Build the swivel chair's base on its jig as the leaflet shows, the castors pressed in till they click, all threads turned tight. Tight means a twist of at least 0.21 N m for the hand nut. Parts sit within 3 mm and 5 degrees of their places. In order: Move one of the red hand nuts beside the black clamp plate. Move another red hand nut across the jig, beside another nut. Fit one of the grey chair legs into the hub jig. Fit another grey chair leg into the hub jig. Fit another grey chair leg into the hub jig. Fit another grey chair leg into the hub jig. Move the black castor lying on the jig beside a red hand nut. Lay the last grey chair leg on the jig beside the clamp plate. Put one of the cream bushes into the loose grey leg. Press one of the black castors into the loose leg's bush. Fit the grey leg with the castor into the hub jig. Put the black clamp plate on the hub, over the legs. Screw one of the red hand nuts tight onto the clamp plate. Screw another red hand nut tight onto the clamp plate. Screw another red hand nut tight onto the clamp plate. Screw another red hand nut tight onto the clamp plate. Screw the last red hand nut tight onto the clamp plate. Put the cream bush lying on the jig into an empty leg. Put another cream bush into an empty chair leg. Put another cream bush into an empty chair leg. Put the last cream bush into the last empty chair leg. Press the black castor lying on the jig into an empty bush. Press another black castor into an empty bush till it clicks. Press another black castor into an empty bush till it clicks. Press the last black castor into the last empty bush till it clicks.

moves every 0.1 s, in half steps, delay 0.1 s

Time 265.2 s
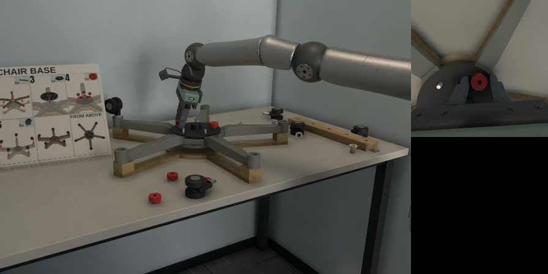C518 R481589561475595518459473587039e567530495

R502502501528396480500
R500502500528398480500
R500500500528396480500
R502502501526396480500e500506497
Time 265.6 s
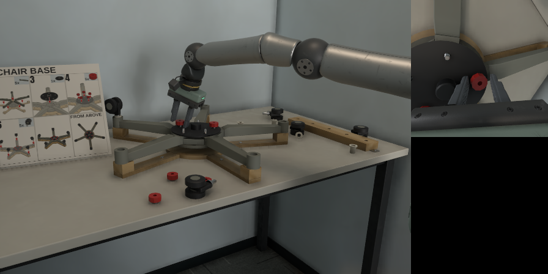C518 R481589561475595519407471524039e567529495

R502502501526396480500
R498500499527396481500
R500500500527398481500
R498498499528396480500
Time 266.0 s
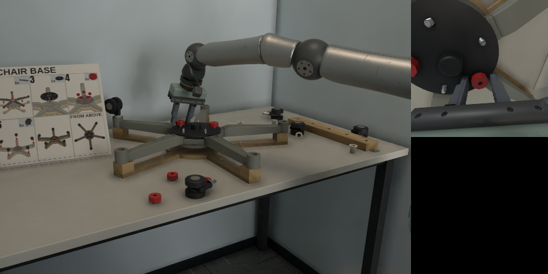C518 R481589561475595518417488446039e567529495

R498500499528396480500
R502500501527398481500
R500500500527398481500
R500498500528396480500
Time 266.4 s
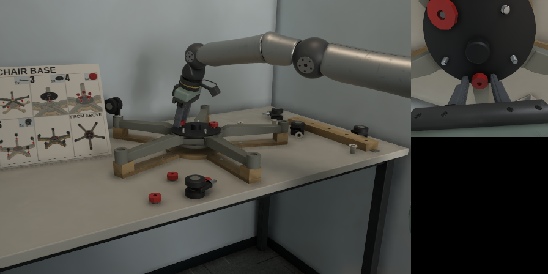C518 R481589561475595518481514403039e568528496

R500498500528396480500
R502500501526398480500
R500502500526396480500
R499502502528396480500
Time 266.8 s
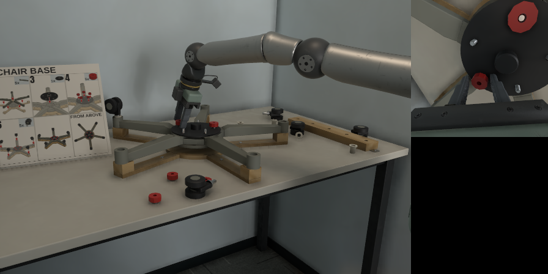C518 R481589561475595518559529424039e568530497

R500502503528398480500
R502500501526404483500
R500500500515440489500
hold
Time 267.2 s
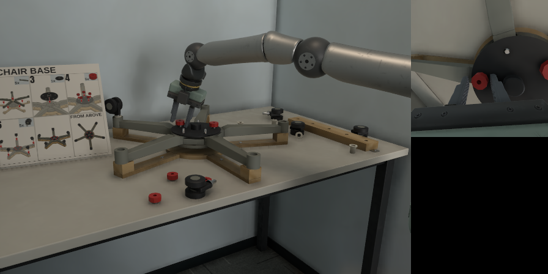C518 R481589561475595518594528482039e569529497

R499502502500498500500
R500500500502500501461
hold
hold
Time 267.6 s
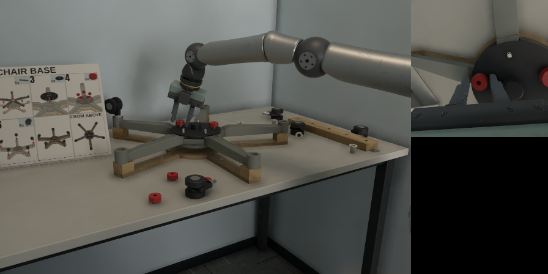C518 R481589561475595519594528483030e569528497

hold
R498500499497508500500
R498500499488544508500
R498500499477584517500
